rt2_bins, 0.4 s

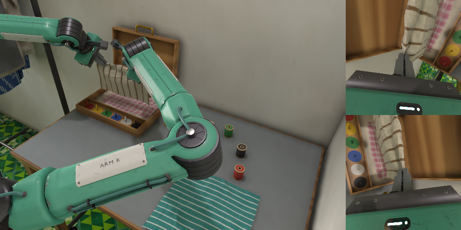R 665 -275 204, 64 30 -71, 77 -15 62, 2. L 700 -90 202, 62 -5 -78, -77 14 -62, 2. Base. Camera -108 -674 676, 75 27 -61, 34 -94 0

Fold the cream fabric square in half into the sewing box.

0 165 125 121 126 107 130 255 165 125 121 128 107 131 252 128 128 128
